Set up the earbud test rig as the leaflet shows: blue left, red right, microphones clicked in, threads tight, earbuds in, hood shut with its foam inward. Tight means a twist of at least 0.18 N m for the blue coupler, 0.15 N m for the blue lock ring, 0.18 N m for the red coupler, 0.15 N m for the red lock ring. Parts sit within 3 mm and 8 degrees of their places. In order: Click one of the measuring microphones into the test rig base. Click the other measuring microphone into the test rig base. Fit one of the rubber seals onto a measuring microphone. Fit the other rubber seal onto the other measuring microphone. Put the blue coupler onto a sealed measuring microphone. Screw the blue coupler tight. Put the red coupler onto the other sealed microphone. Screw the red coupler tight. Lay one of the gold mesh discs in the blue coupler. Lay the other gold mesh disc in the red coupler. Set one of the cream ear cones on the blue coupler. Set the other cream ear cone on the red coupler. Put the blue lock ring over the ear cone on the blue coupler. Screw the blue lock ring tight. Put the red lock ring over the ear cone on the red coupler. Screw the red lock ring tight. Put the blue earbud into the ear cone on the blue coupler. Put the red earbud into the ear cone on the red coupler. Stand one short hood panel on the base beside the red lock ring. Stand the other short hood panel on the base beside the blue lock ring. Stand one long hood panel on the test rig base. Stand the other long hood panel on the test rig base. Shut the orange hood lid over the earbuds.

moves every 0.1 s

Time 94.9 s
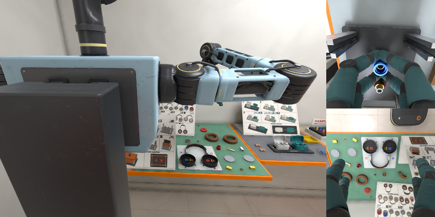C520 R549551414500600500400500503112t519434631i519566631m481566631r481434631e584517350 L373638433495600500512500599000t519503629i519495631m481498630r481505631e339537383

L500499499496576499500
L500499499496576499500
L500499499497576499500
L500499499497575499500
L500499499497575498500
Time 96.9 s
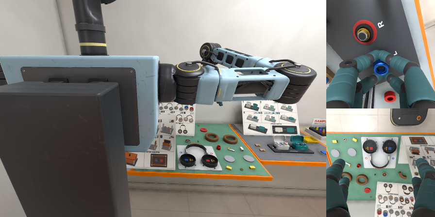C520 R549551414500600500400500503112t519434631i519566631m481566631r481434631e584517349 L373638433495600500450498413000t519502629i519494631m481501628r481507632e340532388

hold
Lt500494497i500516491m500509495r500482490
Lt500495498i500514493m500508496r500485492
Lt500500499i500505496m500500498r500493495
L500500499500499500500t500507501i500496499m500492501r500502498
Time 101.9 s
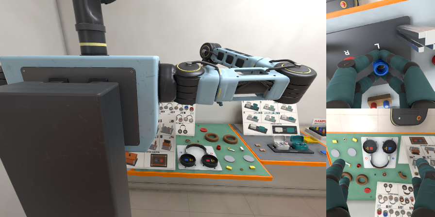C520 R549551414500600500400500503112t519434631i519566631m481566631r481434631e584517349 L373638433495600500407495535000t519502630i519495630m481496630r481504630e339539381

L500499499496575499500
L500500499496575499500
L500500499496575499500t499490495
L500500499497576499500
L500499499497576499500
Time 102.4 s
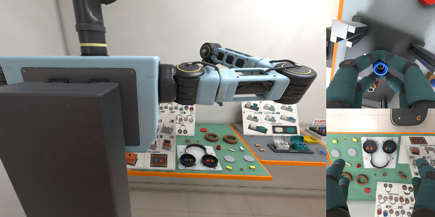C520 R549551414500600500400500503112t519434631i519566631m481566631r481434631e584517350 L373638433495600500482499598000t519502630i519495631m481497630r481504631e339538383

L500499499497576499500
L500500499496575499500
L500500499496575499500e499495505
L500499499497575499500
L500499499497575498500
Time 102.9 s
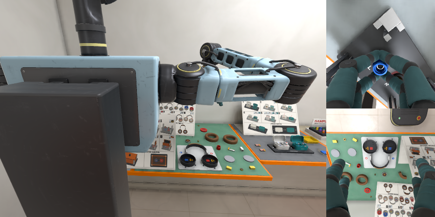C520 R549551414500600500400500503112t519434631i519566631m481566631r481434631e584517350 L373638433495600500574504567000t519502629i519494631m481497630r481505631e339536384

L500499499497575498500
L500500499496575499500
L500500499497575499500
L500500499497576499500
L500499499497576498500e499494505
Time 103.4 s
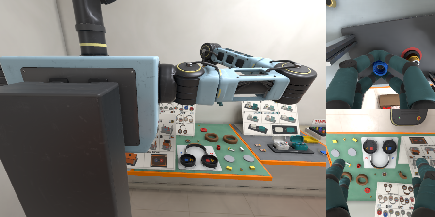C520 R549551414500600500400500503112t519434631i519566631m481566631r481434631e584517350 L373638433495600500596505471000t519501629i519494631m481497630r481505631e339535385

L500499499496576499500
L500499499496575499500
L500499499496575499500
L500499499496575498500
L500500499497575498500
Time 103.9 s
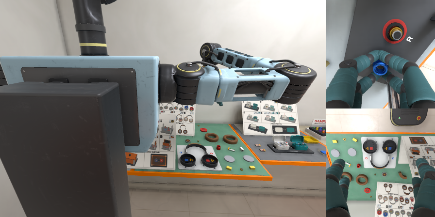C520 R549551414500600500400500503112t519434631i519566631m481566631r481434631e584517350 L373638433495600500525501403000t519500629i519494631m481496630r481506631e339534386

L500500499497575498500
L500500499497572499500m500518490
L500499500497553499500i500520489e500496506
L500499500498531500500
hold
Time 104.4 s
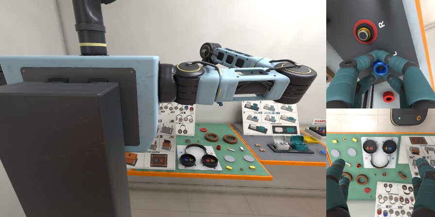C520 R549551414500600500400500503112t519434631i519566631m481566631r481434631e584517349 L373638433495600500451498413000t519500629i519494632m481496630r481506631e340532388

hold
hold
hold
Lt500494496i500517490m500516491r500482490
L500500499500499500500t500501500i500508495m500506496r500491495
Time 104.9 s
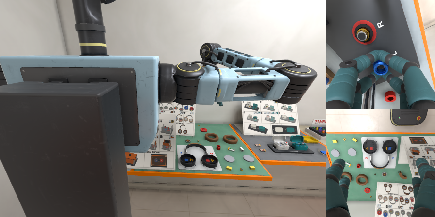C520 R549551414500600500400500503112t519434631i519566631m481566631r481434631e584517349 L373638433495600500450497414000t519501629i519494631m481496631r481507631e340532388

L500500499500498500500t500508502i500497499m500496500r500502499
L501500499501494500500t499510503i500493500m500492501r500505500
L500499499502475500500t499509502m500493501r500505500
L500499499503454501500
L500500498503437501500
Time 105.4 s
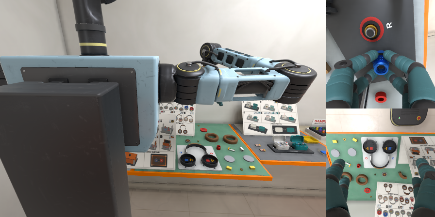C520 R549551414500600500400500503112t519434631i519566631m481566631r481434631e584517349 L373638433495600500477499403007t518512631i519488631m481488631r481512631e340533387

L501500499503429501500
L501500499503426501500
L500499499504425501500e500502499
L500499499504425502500
L500499499504425502500
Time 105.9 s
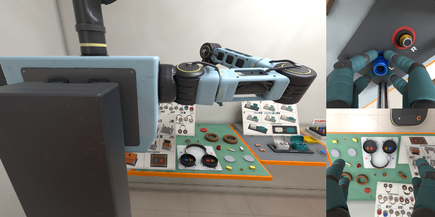C520 R549551414500600500400500503112t519434631i519566631m481566631r481434631e584517350 L373638433495600500570504429008t518512631i519488631m481488631r481512631e339534386

L500500499503425501500
L500500499503425501500
L500500499504425501500
L500500499504425502500
L501500499504424502500
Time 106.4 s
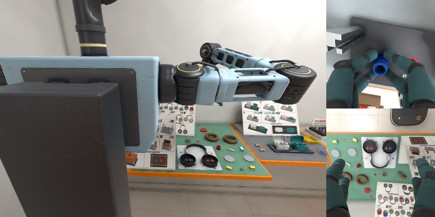C520 R549551414500600500400500503112t519434631i519566631m481566631r481434631e584517350 L373638433495600500597505522008t518512631i519488631m481488631r481512631e339536385

L501499499504424502500e501503499
L500499499503424501500
L500499499504425501500
L500500499503425501500
L500500499504425502500
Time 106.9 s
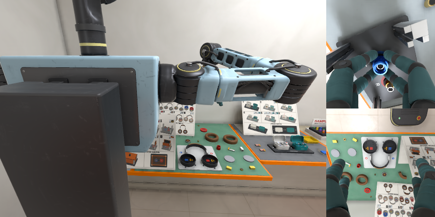C520 R549551414500600500400500503112t519434631i519566631m481566631r481434631e584517350 L373638433495600500531501595008t518512631i519488631m481488631r481512631e339537383

L501500499503425501500
L501499499504425501500e500501499
L500500499503425501500
L500500499503425502500
L500499500503425501500
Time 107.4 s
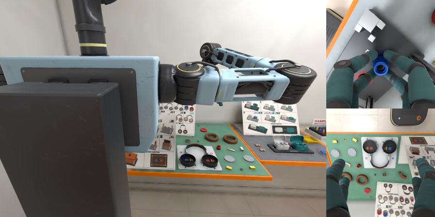C520 R549551414500600500400500503112t519434631i519566631m481566631r481434631e584517350 L373638433495600500435497576008t518512631i519488631m481488631r481512631e339538383

L500499499504425501500
L500499499504424501500
L500500499504424502500
L501500499503425501500
L501500499503429501500e501502500
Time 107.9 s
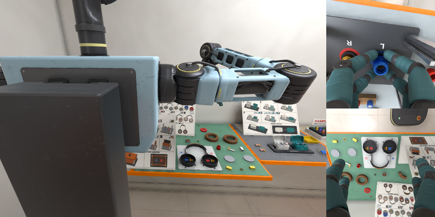C520 R549551414500600500400500503112t519434631i519566631m481566631r481434631e584517350 L373638433495600500401495483008t518512631i519488631m481488631r481512631e338540381

L500500500503448501500
L500500499502469501500
hold
L500499499500496500500
L500499499
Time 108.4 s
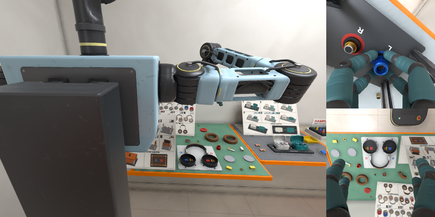C520 R549551414500600500400500503112t519434631i519566631m481566631r481434631e584517349 L373638433495600500414496449008t518512631i519488631m481488631r481512631e339540381

hold
hold
Lt500494500i500505500m500506500r500495500
L501500499500501500500
Lt500494500i500505500m500506500r500495500
L501500499500506500500t500499500i500505500m500505500r500495500
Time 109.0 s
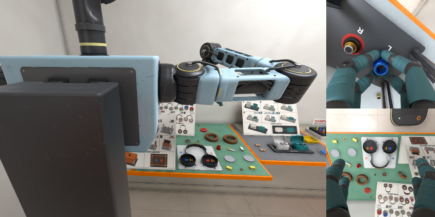C520 R549551414500600500400500503112t519434631i519566631m481566631r481434631e584517349 L373638433495600500414496450000t518507632i519492631m481492632r481508631e339540381

L500500499499525499500t500495498i500506498m500507497r500494498
L500500499498546499500t500491496i500511495m500512494r500489495
L500500499497563499500t500488494i500515492m500516491r500484491
L500499499497571499500t500488494i500516491m500517491r500483491
L500499499497574499500t500488494i500518490m500518490r500481490
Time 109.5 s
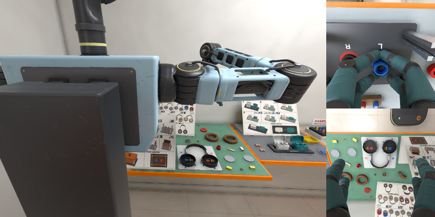C520 R549551414500600500400500503112t519434631i519566631m481566631r481434631e584517349 L373638433495600500401495515000t519505631i519494631m481495631r481506631e339540381

L500499499497575499500t500487494i500519490m500519490r500481490
L501499499496576499500t500490495e498494505
L501499499496576499500m500516491
L500499499496576499500r500482490
L500499499497575499500
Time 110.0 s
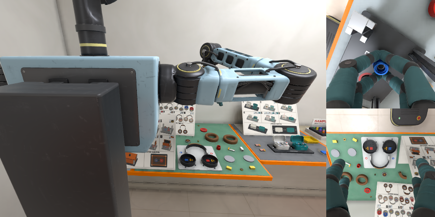C520 R549551414500600500400500503112t519434631i519566631m481566631r481434631e584517350 L373638433495600500462498593000t519503630i519495631m481499629r481506631e339538383

L500499499497575499500
L500499499497575499500
L500499499496576499500t499490495
L500499500496576499500
L500499500496576499500e499495506
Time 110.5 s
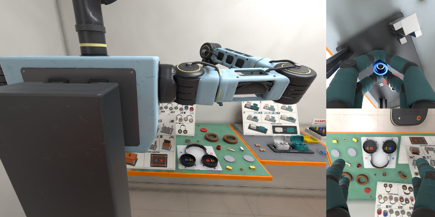C520 R549551414500600500400500503112t519434631i519566631m481566631r481434631e584517350 L373638433495600500560503580000t519502630i519494631m481499629r481508632e339537384

L500499499497575498500r500479488
L500499499497575498500
L500499499497575498500i500519489
L501499499497575499500
L501499500497576499500
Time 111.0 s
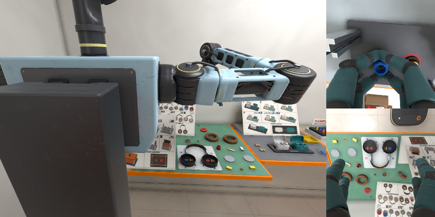C520 R549551414500600500400500503112t519434631i519566631m481566631r481434631e584517350 L373638433495600500599505491000t519501629i519494631m481501628r481507632e339535385

L501499500497576499500e500496506
L501499499496576499500
L500499499496575499500
L501499499496575499500
L501499499496575498500
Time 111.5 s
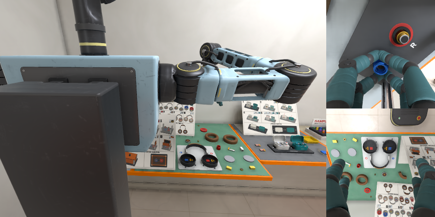C520 R549551414500600500400500503112t519434631i519566631m481566631r481434631e584517349 L373638433495600500544503410000t519501629i519493631m481501628r481507632e339534386

L501499499496576498500
L501499499496576498500e499494505
L500499499497572499500
L500499499498553499500
hold
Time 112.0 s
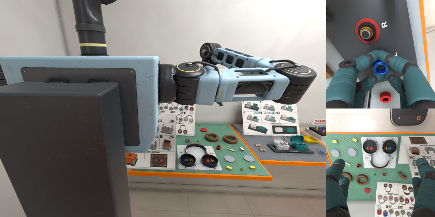C520 R549551414500600500400500503112t519434631i519566631m481566631r481434631e584517349 L373638433495600500455498411000t519501629i519494631m481501628r481509633e339532387

hold
hold
Lr500476487
hold
Lt500493496i500517490m500510494r500478488
Lt500500499i500509495m500501499r500487493
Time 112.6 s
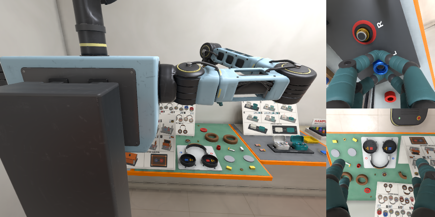C520 R549551414500600500400500503112t519434631i519566631m481566631r481434631e584517349 L373638433495600500450498414000t519501629i519494631m481501628r481510633e340532388

L501500499500499500500t500508501i500498499m500491502r500498497
Lt499510502i500494500m500487503r500502498
L501499500501486501500
L501499500502465501500t500505502i500495501m500492503
L501499500503444501500t500502500m500494502
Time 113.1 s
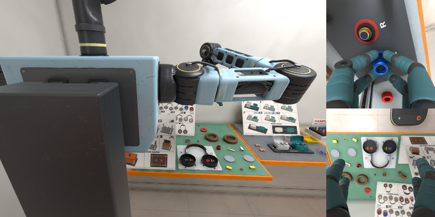C520 R549551414500600500400500503112t519434631i519566631m481566631r481434631e584517350 L373638433495600500461499408007t518511631i519488631m481489630r481511631e340532387

L500500499503432501500i500499500m500498501
L500500499503427501500
L499500499503425501500m500501500
L500500498504425501500e500501498
L500500498504425502500
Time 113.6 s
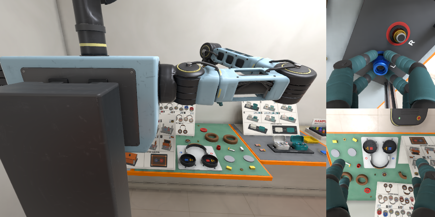C520 R549551414500600500400500503112t519434631i519566631m481566631r481434631e584517350 L373638433495600500553502415008t518512631i519488631m481488631r481512631e339534386

L500499499504425502500
L500499499503424502500
L500499499504424501500
L500500499504424501500
L500500499504425501500
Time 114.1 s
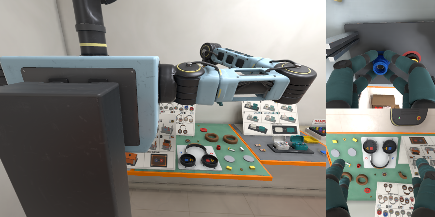C520 R549551414500600500400500503112t519434631i519566631m481566631r481434631e584517350 L373638433495600500600505502008t518512631i519488631m481488631r481512631e339535385

L500500499503425501500
L500500499503425502500e501503501
L500499499503425502500
L501499499504425502500
L501499499504425501500
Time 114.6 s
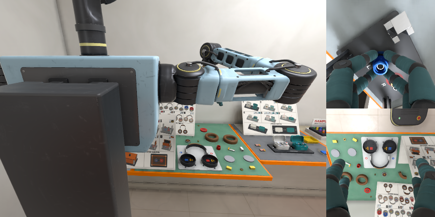C520 R549551414500600500400500503112t519434631i519566631m481566631r481434631e584517350 L373638433495600500550502586008t518512631i519488631m481488631r481512631e339537384

L501500499504424501500
L500500499503424501500
L500500500503424501500
L500500499503425501500e501503500
L500500499504425502500
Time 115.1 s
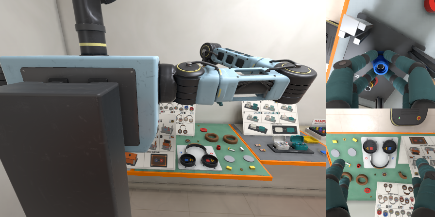C520 R549551414500600500400500503112t519434631i519566631m481566631r481434631e584517349 L373638433495600500452498587008t518512631i519488631m481488631r481512631e339538382

L500499499504425502500
L500499499504425502500
L501499499504425501500
L501500499503425501500
L500500499503425501500e501503501
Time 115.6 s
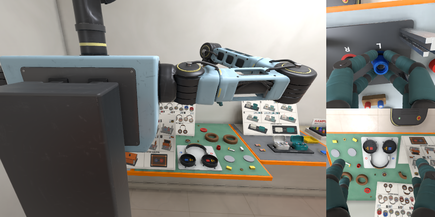C520 R549551414500600500400500503112t519434631i519566631m481566631r481434631e584517349 L373638433495600500400495504008t518512631i519488631m481488631r481512631e338540381

L500500500503437501500
L500500499502458501500
hold
hold
L500499499
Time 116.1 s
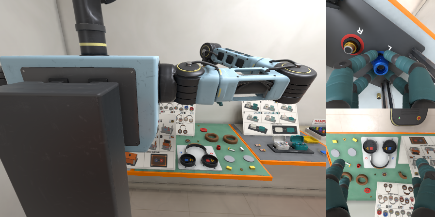C520 R549551414500600500400500503112t519434631i519566631m481566631r481434631e584517349 L373638433495600500414495450008t518512631i519488631m481488631r481512631e339540381

hold
Lt500496500i500505500m500506500r500495500
hold
L500500499501501500500t500496500i500505500m500506499
Lt500496500i500505500m500505499r500495500
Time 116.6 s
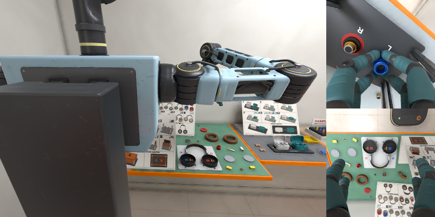C520 R549551414500600500400500503112t519434631i519566631m481566631r481434631e584517349 L373638433495600500414496450001t518509631i519492631m481493631r481508631e339540381

L501500499500506500500t500499500i500501500m500503499r500499500
L501499499499525499500t500495498i500509496m500510496r500491496
L500499499498546499500t500490495i500516492m500518491r500484492
L500500499497563499500t500491496i500514493m500516493r500486493
L500499499497571499500t500491496i500515493m500516492r500484492
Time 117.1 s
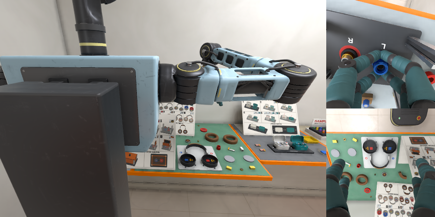C520 R549551414500600500400500503112t519434631i519566631m481566631r481434631e584517349 L373638433495600500400495495000t519504629i519496630m481496631r481507631e338540381

L501499499496574499500t500490496i500516492m500517491r500482491
L501499500496575499500t500491495i500516491m500519489r500480489e499496505
L501500499496576499500
L500499499497576499500
L500499499497576499500
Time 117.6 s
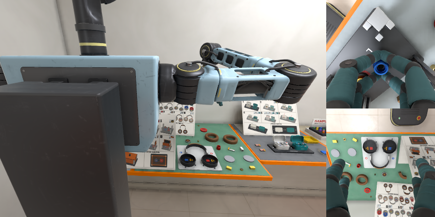C520 R549551414500600500400500503112t519434631i519566631m481566631r481434631e584517349 L373638433495600500444497583000t519504629i519496630m481498630r481504630e339538382

L500499499497575499500
L500499499496575499500e499496506
L500499499496575499500i500517490r500482490
L500499500496576499500
L500499500497576499500m500516491
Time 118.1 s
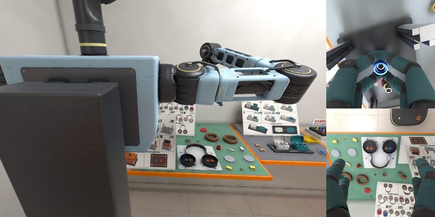C520 R549551414500600500400500503112t519434631i519566631m481566631r481434631e584517349 L373638433495600500542502591000t519504629i519495630m481499629r481505631e339537384

L500499500497575498500
L500499500497575498500
L500499499497575499500e499495505
L500499499497576499500
L500499499497576499500i500519490
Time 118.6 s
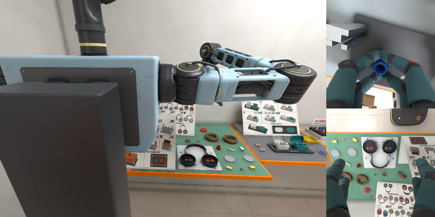C520 R549551414500600500400500503112t519434631i519566631m481566631r481434631e584517350 L373638433495600500599505511000t519504629i519494631m481499630r481506631e339536385

L500499499496575499500
L501499499496575499500
L501499499496575499500
L501499500496576498500
L501499499496576498500e499494504
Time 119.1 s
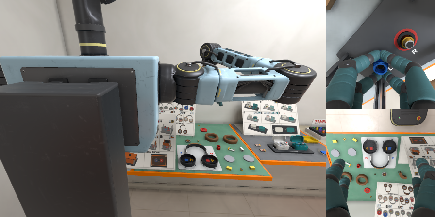C520 R549551414500600500400500503112t519434631i519566631m481566631r481434631e584517350 L373638433495600500561503421000t519504629i519494631m481499630r481506631e339534386

L501499499497576498500
L500499499497575499500
L501499499497575499500
L501499499496571499500
L501499499497553499500
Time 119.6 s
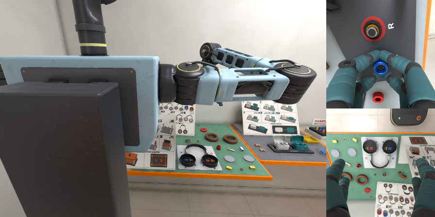C520 R549551414500600500400500503112t519434631i519566631m481566631r481434631e584517349 L373638433495600500466499406000t519504629i519494631m481499630r481506631e339533387

hold
hold
L501500499500504500500t500492497i500517492m500513493r500483491
Lt500494498i500514493m500510495r500486493
hold
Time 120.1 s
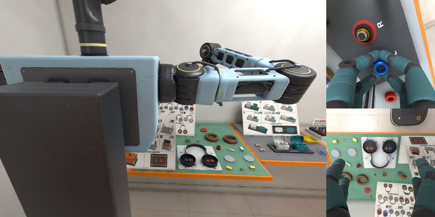C520 R549551414500600500400500503112t519434631i519566631m481566631r481434631e584517349 L373638433495600500449498414000t519505630i519494631m481499630r481506631e339533387

Li500515492m500511494r500485492
Lt499494497i500513493m500509495r500487493
Lt499500499i500506496m500501498r500494496
L501499499500499500500t499505501i500497499m500492501r500503499
L500499499500498500500t500507501i500495500m500490501r500506500
L500499499501486501500m500489502r500508501
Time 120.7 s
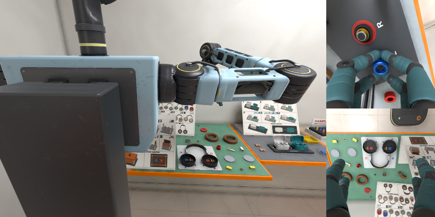C520 R548551414500600500400500503112t519434631i519566631m481566631r481434631e584517349 L373638433495600500450498413001t519509630i519492630m481495630r481508630e339533387

L501499500502466501500t500504501i500496501m500491502
L501499499502446501500m500494501r500502501e500500500
L500499499503434501500m500499500
L500500499503429501500
L500500499504428502500m500502500
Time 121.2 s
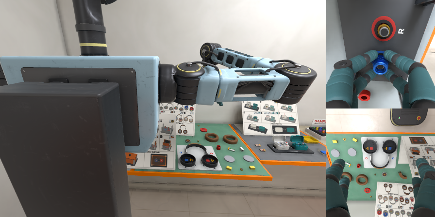C520 R549551414500600500400500503112t519434631i519566631m481566631r481434631e584517350 L373638433495600500513501401008t519512631i519488631m481487631r481512631e339533387

L500500499504427502500
L500499499504427502500
L500499499504427501500
L500499499504427501500
L500500499503428501500e500501498
